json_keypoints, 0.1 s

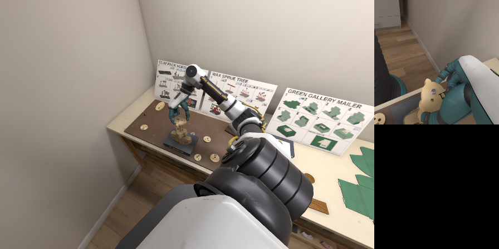R 369 -329 226, -37 18 -91, 45 89 0, 39, tips 15 5 124, 15 75 125, 6 44 65, -10 42 58, -21 41 53. Base. Head -45 50. Camera 47 -61 694, 45 -45 -77, -71 -71 0
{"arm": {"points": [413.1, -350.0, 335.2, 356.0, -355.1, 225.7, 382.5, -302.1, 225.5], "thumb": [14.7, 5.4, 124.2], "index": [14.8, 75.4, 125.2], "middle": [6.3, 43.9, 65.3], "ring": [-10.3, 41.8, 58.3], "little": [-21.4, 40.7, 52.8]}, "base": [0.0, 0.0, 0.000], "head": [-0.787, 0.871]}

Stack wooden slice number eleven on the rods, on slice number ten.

{"arm": {"points": [403.4, -346.2, 336.3, 357.6, -347.9, 223.2, 377.2, -308.6, 223.2], "thumb": [14.6, 12.0, 124.3], "index": [15.2, 71.7, 125.2], "middle": [6.3, 44.2, 66.7], "ring": [-10.3, 41.4, 59.3], "little": [-20.9, 40.7, 53.0]}, "base": [0.1, -0.1, 0.001], "head": [-0.786, 0.872]}
